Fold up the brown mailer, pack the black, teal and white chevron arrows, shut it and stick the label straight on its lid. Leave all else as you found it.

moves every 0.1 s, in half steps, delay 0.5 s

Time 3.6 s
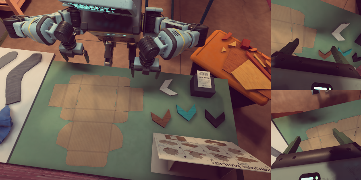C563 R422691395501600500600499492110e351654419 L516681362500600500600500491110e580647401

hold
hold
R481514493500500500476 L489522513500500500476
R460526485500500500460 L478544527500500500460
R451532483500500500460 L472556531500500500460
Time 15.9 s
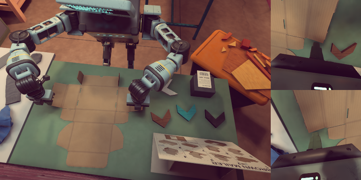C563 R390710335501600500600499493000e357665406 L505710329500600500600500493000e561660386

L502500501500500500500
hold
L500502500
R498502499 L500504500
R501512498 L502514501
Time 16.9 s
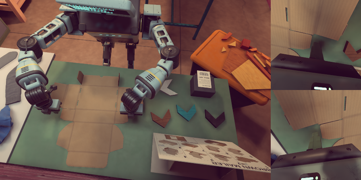C563 R396718328500600500600500493000e366669399 L498719322500600500600500493000e549665381

R512504499 L488502501
R513502500 L488502501
R512494499 L491494500
R509484500 L493482501
R507472499 L491472500
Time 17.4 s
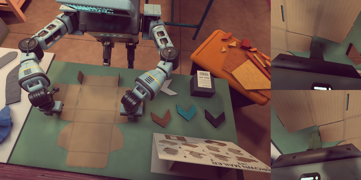C563 R397723327500600500600500493000e367671398 L498723322500600500600500493000e549667381

R512466499 L488466501
R516464499e512476497 L484464501
R521464499 L479464501
R526466497 L475468501
R523476498 L477476502
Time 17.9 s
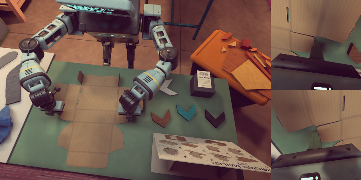C563 R399721327500600500600500493000e368671398 L496721322500600500600500493000e548667381

R501504498 L500502500
R477534502499500497500 L523532498500500504500
R466550501499500484500 L535550497501500516500
R470548501499500470500 L528546498501500530500
R490534502498500468500 L509534500502500532500
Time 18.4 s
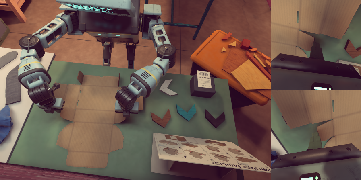C563 R402711327500600500600500493000e371666397 L492712323501600500600499493000e544662381

R513516500497500470500 L488516501503500530500
R526496497497500470500 L475498501503500530500
R528484498499500470500 L472482502501500530500
R532468498499500479500 L468468502501500521500
R544456497499500488500 L456456503
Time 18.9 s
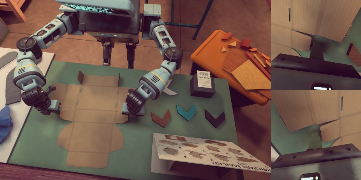C563 R397720327514599499599486493000e365671399 L498721322486599501599514493000e553668382

R559456498500500500500 L442456505500500500500e460468492
R560464496501500512500 L438462503498500490500
R566474497501500516500 L434474503499500484500
R570490494501500516500 L431490504499500484500
R565512494501500512500e551488478 L434512503499500488500
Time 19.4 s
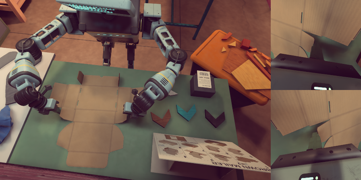C563 R403716327536593497593463494000e361675401 L492717323464593502593536494000e559672383

R560526496 L438528503
R548536497 L452540503
R537544498 L463544502
R523542498 L478540500
R513534500 L487534500
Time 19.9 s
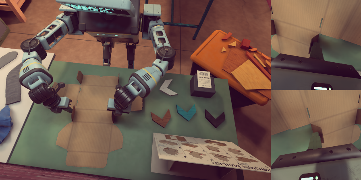C563 R420710326527596498596473494000e372669396 L474710324473596502596527493000e543665380

R504518500 L496518500
R502506501 L500506500
R496490500 L506488501
R486470502 L515466501
R465450503499500502500 L535450497
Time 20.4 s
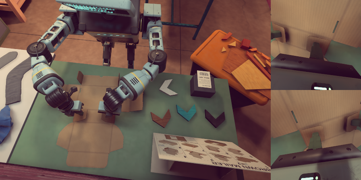C563 R431720325526597499596474493000e379672393 L464720325474597502596526493000e533670379

R447446503500500504500 L551448496499500497500
R434460503500500504500 L566460497499500493500
R431476509501498507500 L569470496500494491500
R452488530500492509500 L553460492504466491500
R482494551500486509500 L528444493506436492520
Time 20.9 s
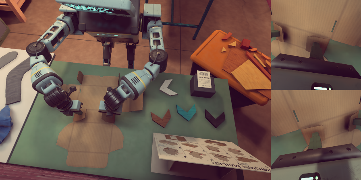C563 R429716325526597498596474494000e378672393 L466717324474597502596526493000e534669379

R492496563500482509500e455486529 L508456502506426492500e497460512
R501498563498480508527 L500484509505430494533e498470508
R528504552499476511500 L496500509505432494500
R557508539498474513540 L495500506505432494526
R572512530498472513539 L492500503505434494500
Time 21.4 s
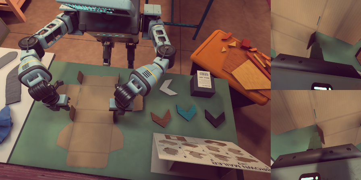C563 R414708330519598499598481498000e370667397 L481705323480598499597520511000e543662381

R572514530498472513540 L490502502505432494526
R569516531498472513536 L487502500504432495500
R566522530499476511540 L484500497504432495527
R555538529501484507534e531504486 L483500494505434494500
R540552524501490503500 L482500491505438494500
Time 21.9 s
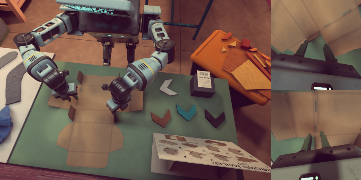C563 R422709344510600500598491519036e364665401 L481701325489599495572512569060e541655383

R521544512500496500500 L487502494504460497500
R507532503
R502524501
R499524502
R497530501
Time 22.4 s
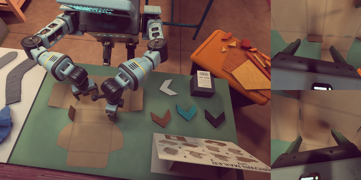C563 R438716352500600500592500538106e375664395 L477701324498600496518504598100e532654383

R497538501
R497540501
hold
hold
hold
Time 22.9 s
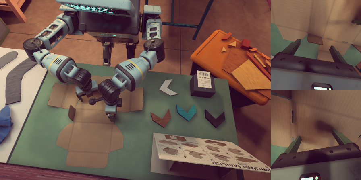C563 R440722353501600499592499539105e375668395 L476701324499600497507503600100e528654382

hold
L499502493
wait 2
L500504496
hold
L500506496
L497528496
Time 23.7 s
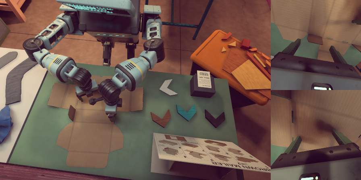C563 R440722353501600499592499539105e375668395 L476701323499600496507504600100e528654382

L496554498
L497570496e510520494
L499568497
L501546507
L506518516
L506494516503502499500
L501482512
